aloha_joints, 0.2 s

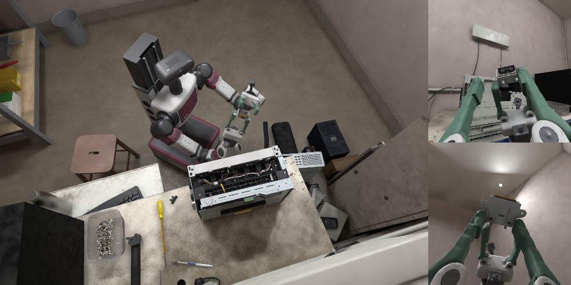R joints 47 1 98 -48 34 -44, 454 -60 213, 9 53 84, 94 24 -25, 49. L joints 55 8 101 -91 35 -14, 462 -6 218, 28 -76 59, -96 -15 25, 60. Torso joints 338. Camera 669 -622 1216, -23 36 -90, 87 48 -3
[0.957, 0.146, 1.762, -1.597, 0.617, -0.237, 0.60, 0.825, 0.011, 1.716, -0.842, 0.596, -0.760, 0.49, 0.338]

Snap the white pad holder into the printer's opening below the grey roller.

[1.011, 0.174, 1.687, -1.594, 0.635, -0.252, 0.60, 0.847, 0.015, 1.717, -0.566, 0.668, -0.764, 0.43, 0.338]
